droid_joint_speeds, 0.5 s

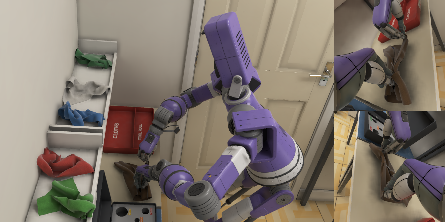R joints 59 38 -53 123 39 -69 3, 427 -40 59, 10 -7 -99, 52 85 0, 0, tips 13 39 125, 19 49 125, 4 45 125, -12 47 122. L joints 106 57 -111 124 26 -34 41, 439 107 54, 18 2 -98, -58 81 -9, 0, tips 14 -41 126, 23 -53 126, 4 -49 127, -13 -47 122. Torso joints 376. Base. Camera 472 1266 1305, -7 -80 -59, -100 1 9

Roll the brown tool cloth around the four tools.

[-0.12, 0.06, 0.01, -0.05, 0.10, 0.15, -0.03, 1.00, 0.000, 0.000, 0.000, 0.000, 0.000, 0.000, 0.000, 0.000, 0.000, 0.000, 0.000, 0.000, -0.05, -0.03, -0.03, -0.05, 0.06, 0.07, -0.02, 1.00, 0.000, 0.000, 0.000, 0.000, 0.000, 0.000, 0.000, 0.000, 0.000, 0.000, 0.000, 0.000, 0.000, 0.000, 0.000, 0.000]
